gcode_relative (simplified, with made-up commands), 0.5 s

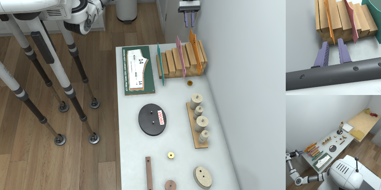R 811 62 161, -1 -81 -59, -100 0 1, 22. Base. Camera 463 -881 1010, 5 52 -85, 100 -9 1

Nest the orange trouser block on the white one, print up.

G91 G1 X1.5 Y-31.1 Z-22.6 A0.1 B-0.3 C-0.1 S21.8
